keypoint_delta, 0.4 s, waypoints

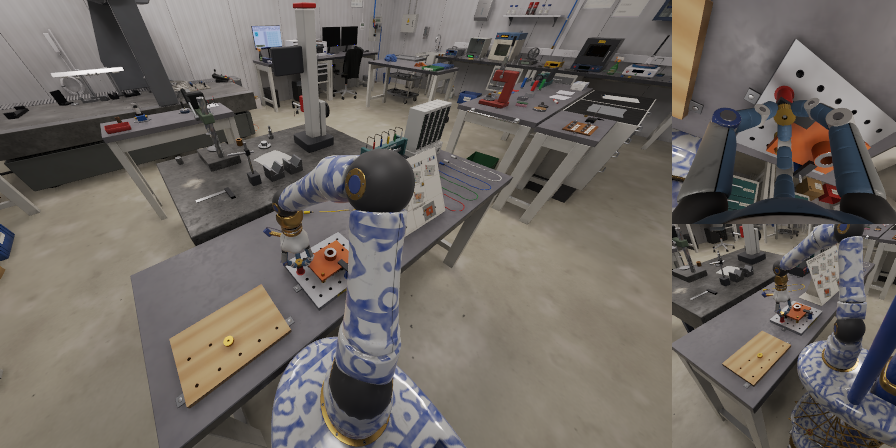R -125 606 466, 1 100 0, 73 -1 68, 18, tips 0 -16 146, 15 9 146, -15 9 146. Base. Camera 685, 0 68 73, 100 0 0

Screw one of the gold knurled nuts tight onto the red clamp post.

R500499499492501503508500501t500528482i463484471m533476470 B500500500
